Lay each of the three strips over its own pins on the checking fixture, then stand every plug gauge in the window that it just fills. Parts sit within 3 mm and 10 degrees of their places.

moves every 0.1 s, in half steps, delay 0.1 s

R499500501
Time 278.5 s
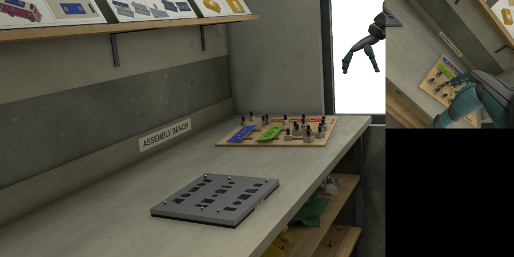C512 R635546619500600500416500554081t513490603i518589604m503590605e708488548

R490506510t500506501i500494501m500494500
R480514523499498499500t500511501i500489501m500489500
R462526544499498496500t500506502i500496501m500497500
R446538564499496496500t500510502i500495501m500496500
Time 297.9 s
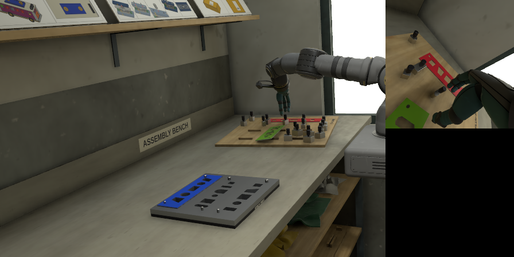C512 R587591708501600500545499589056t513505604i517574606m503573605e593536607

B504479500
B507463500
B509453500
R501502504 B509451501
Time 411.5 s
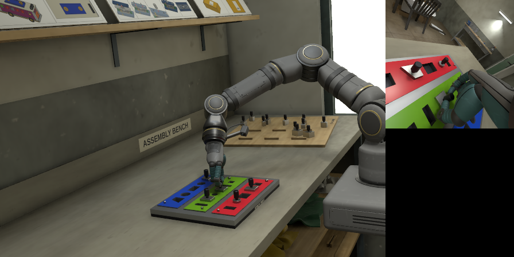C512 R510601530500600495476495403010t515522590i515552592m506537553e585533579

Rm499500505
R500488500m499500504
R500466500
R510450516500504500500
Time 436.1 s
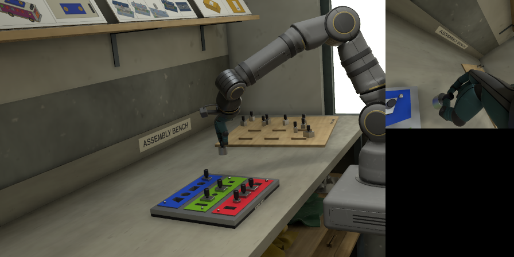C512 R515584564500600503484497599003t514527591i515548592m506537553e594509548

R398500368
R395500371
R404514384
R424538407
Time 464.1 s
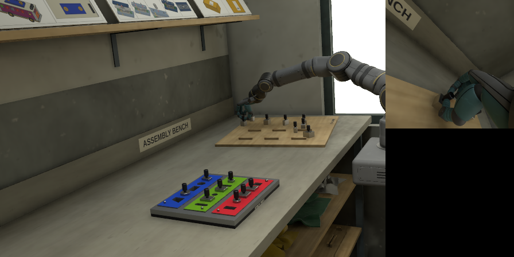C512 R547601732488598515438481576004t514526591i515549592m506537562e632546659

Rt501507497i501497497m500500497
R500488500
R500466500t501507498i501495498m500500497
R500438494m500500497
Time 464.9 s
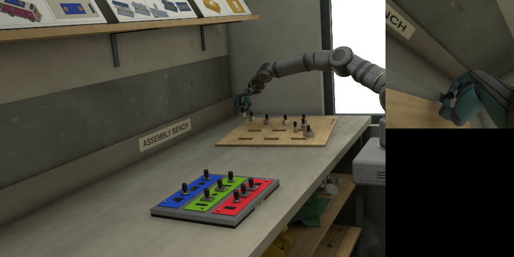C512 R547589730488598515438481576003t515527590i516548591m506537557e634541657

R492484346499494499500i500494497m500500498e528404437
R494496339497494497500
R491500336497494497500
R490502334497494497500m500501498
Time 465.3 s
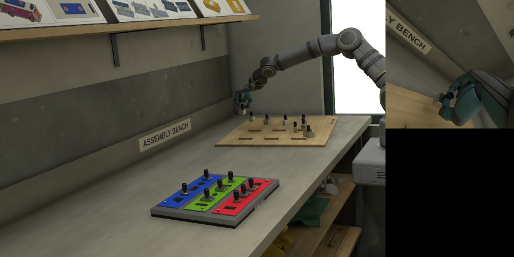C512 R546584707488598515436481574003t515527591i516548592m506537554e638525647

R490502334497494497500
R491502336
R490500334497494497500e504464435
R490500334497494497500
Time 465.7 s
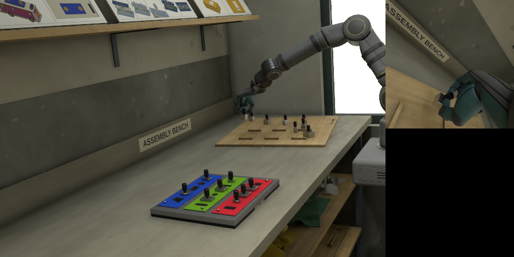C512 R544584680488598514433482572003t515527591i515548592m506538552e639515634

R490500334497494497500
R491500336497494497500
R490500337497494497500
R490500337497494497500
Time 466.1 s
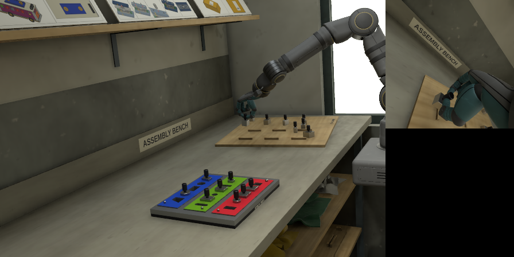C512 R542584653489599513431483570003t515527591i515548592m506538552e639510624

R490500337497494497500
R490500337497494497500e475504477
R490500337497494497500e465510481
R490498337499494499500e456514481
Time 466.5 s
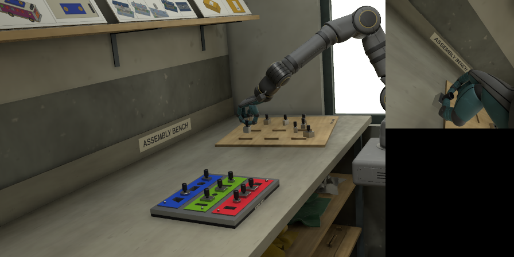C512 R540584626490599511428485568003t515527591i515548592m506538552e636509618

R490498337499494499500e449520477
R490498337497494500500
R490500337496494499500
R490500337496494499500
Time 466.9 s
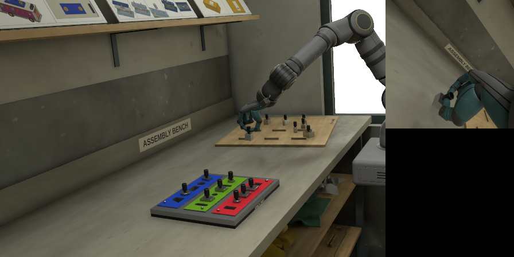C512 R539584599491599510426486566003t515527591i515548592m506538552e629512615

R490500337499494499500
R490500337499494499500
R491500336499494499500
R491500339499494499500e442566411
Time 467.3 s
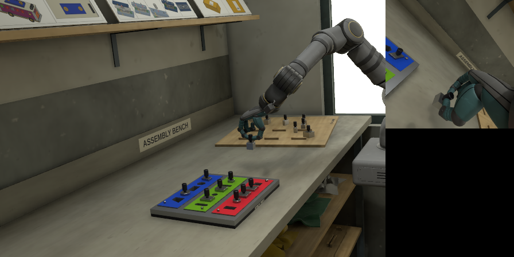C512 R537584572491599508424488563003t515527591i515548592m506538552e618519606

R491498339499492499500
R492514357
R493538384497496500500
R497556422
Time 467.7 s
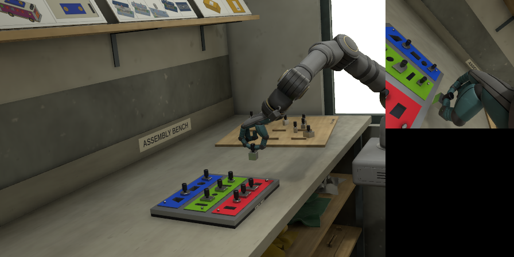C512 R535584549492599508422489561003t515527591i515548592m506538552e609530590

R498560460499498501500
R500548486499498501500
R500530497
R500516503
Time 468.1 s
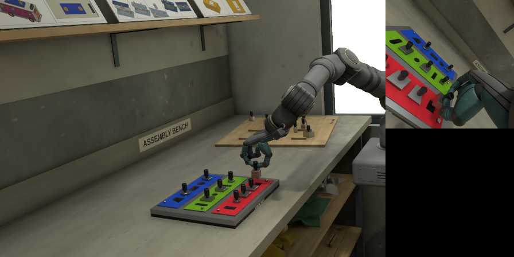C512 R535594536492599507421490560003t515527591i515548592m506538552e607538582

R500506503
hold
hold
hold
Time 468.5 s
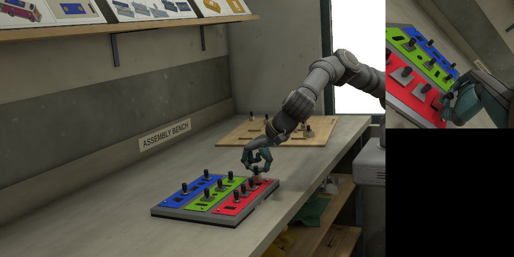C512 R535596536492599507421490560003t515527591i515548592m506538552e607539582

hold
hold
R500496503
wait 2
R501500504499504499500
R503502503500510497500
R503504503499514496500
R501504501
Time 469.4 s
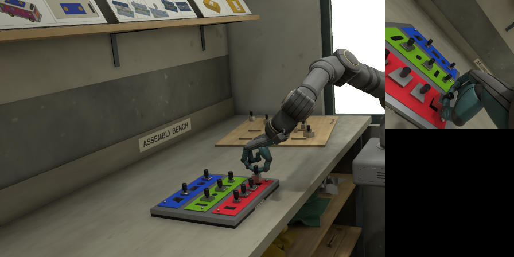C512 R535596536493600506421490561003t515527591i515548592m506538552e607539582

R501506501
R501506501
R501508501
R501508501
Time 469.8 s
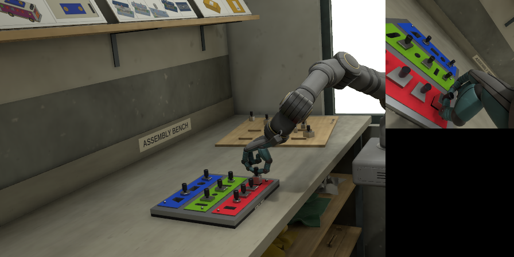C512 R535597536495600506424492565003t515527591i515548592m506538552e606541580

R500510503
R500510503
R500512503
R500512503
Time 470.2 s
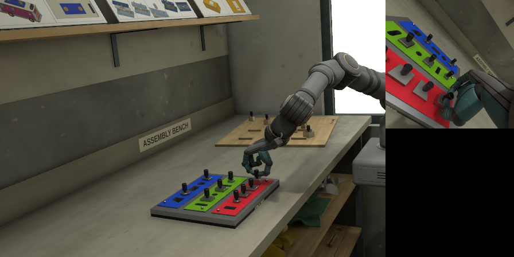C512 R535599536495600507424492565003t515527591i515548592m506538552e606541580

R500510503
hold
hold
hold
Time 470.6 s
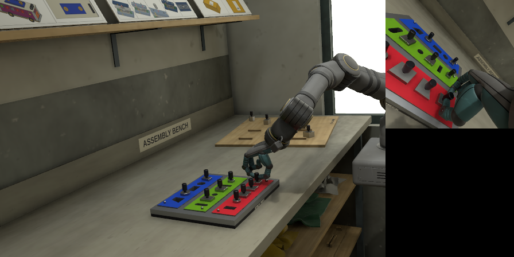C512 R535601536495600506424492565003t515527591i515548592m506538552e606542580

R501500501t501505498i501496498
Rt500502499i500499499
Rt500499500i500501500
Rt500498500i500501500
Rt500498500i500502500
R500498503t500497500i500502500
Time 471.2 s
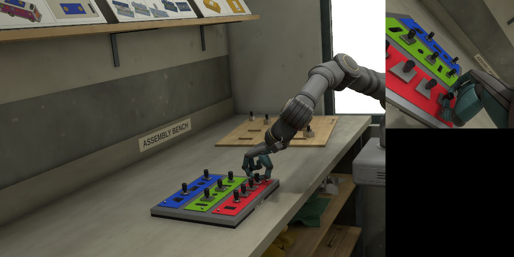C512 R535601536495600506424492565005t515526591i515549592m506538552e606542580

Rt500495501i499507500m500500502
Rt500496500i499507500m500499505
Rt500499500
Rm500500505
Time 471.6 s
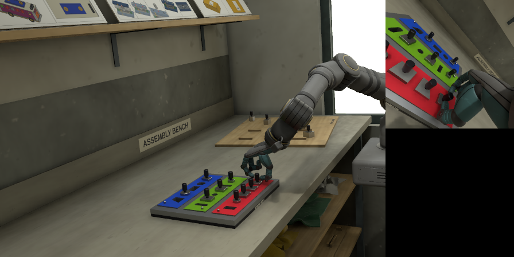C512 R535601536495600506424492565013t515521591i515555592m506538554e606542580

R501496501m499500505
R501478501
R504456507m500499503
R514444534e508460537
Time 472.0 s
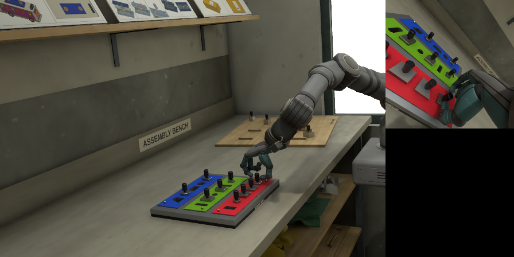C512 R535600536495600507424492565013t515521591i514557592m505537560e606541580

R527446568m500500501e514434572
R542464607
R555480637
R560494654499500499500
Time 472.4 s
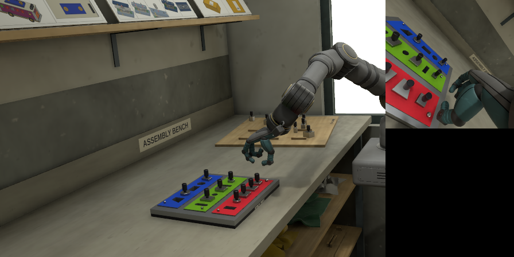C512 R538592544494600506424492565013t515521591i514557592m505537562e608532589

R560500662e582412602
R550502666499502496500e588426588
R534502667e588440571
R510502668
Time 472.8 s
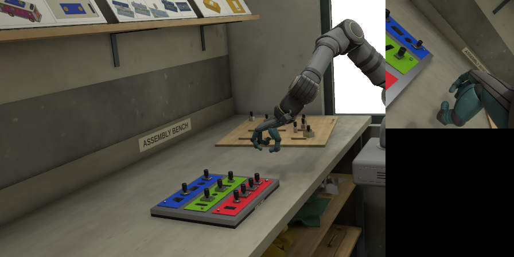C512 R547592569494600505424492565013t515521591i514557592m505537562e620517607

R490502671
R479500671499500499500
R476500671
R483500669499500499500
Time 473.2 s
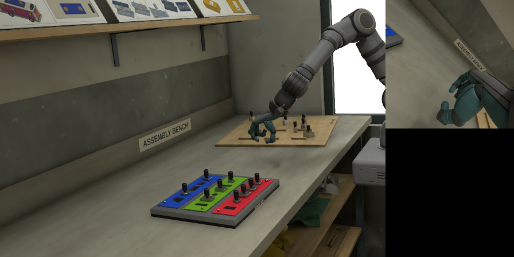C512 R547592596495600505424493565013t515521591i514557592m505537562e631511615

R492500670e531496540
R504498671
R516498671
R530500669500502500500
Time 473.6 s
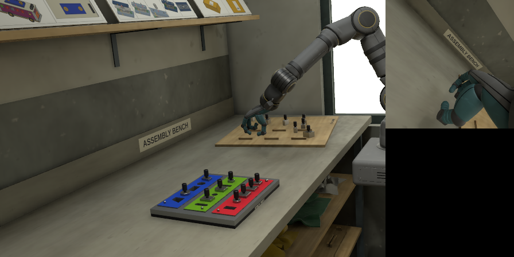C512 R545592624496600504424494565013t515521591i514557592m505537562e637510621

R540500665
R553500661497500500500e541500533
R564498658e546502536
R577500651e550502538
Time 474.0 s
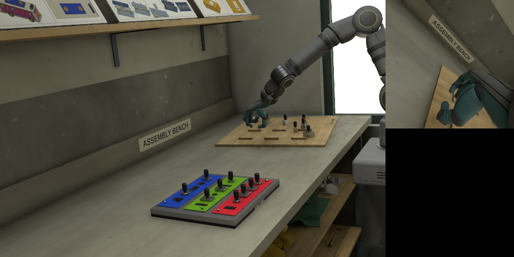C512 R551592651497600504424495565013t515521591i514557592m505537562e643509626

R587500647e555504536
R598500639e560506536
R607500630e570512538
R617500621e581514538
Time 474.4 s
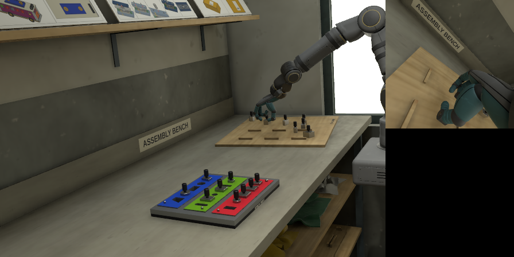C512 R564592675497600503424496565013t515521591i514557592m505537562e652510632

R627500611499502499500e591520534
R640500590e603518520
R649500570e612520506
R638500564
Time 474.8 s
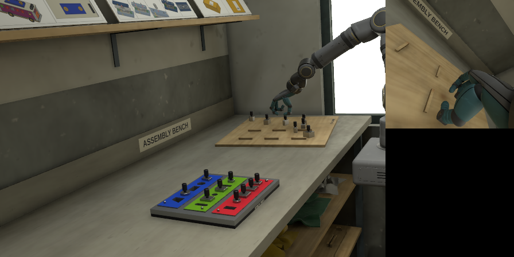C512 R581592692497600502424496565013t515521591i514557592m505537562e666513638

R613500571
R580500573499500499500
R551502564
R528500543
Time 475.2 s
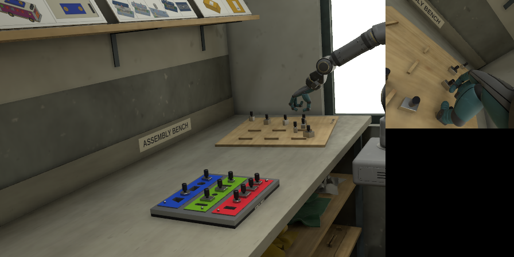C512 R604593705497600502425496566013t515522591i514557592m505537562e681518640

R511500523
R503500509
hold
hold
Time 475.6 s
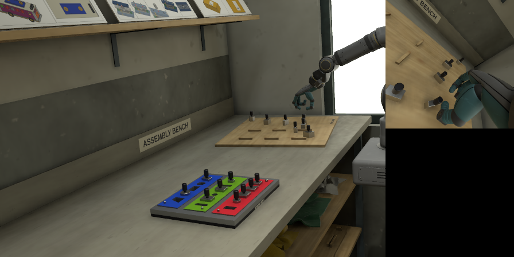C512 R608593710497600502425497566013t515522591i514557592m505537562e684521643

hold
hold
hold
R497500497
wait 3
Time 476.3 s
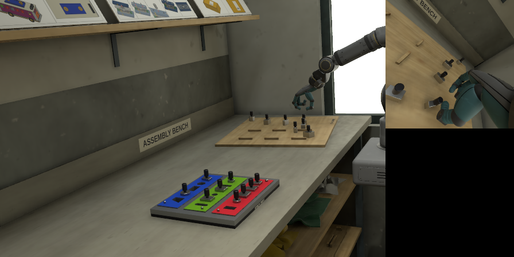C512 R608593710498600502425497566013t515522591i514557592m505537562e683521642

R499500501
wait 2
R499510501
R499522501
R499534501
R499538501
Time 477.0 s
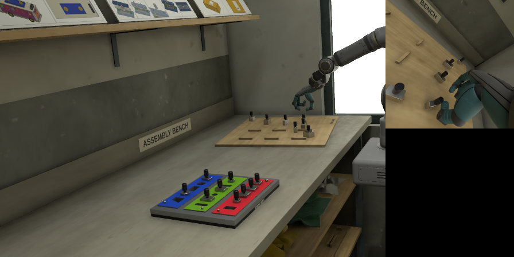C512 R607593710498600502425497566013t515522591i514557592m505537562e683521643

R497534500
R500528500500500497500
hold
R500508500
